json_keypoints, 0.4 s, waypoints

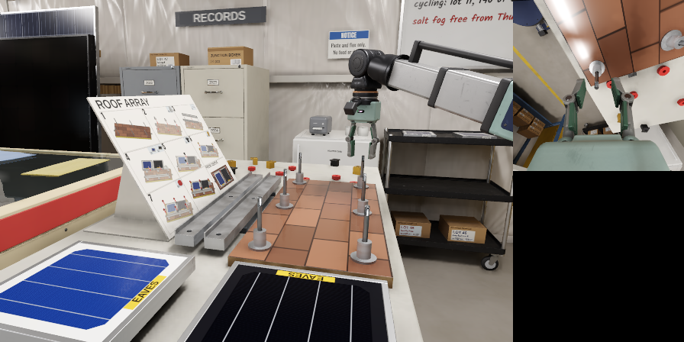R 320 580 996, 0 0 -100, 0 100 0, 44. Base. Camera -613 271 1157, 80 56 -22, 57 -82 0
{"arm": {"points": [319.6, 579.8, 1115.9, 320.1, 548.3, 995.8, 319.9, 612.0, 996.0]}, "base": [0.0, 0.0, 0.000]}

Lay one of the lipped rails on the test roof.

{"arm": {"points": [175.9, 669.9, 1135.8, 181.6, 638.7, 1015.8, 169.6, 701.3, 1015.9]}, "base": [-0.2, -0.1, 0.000]}
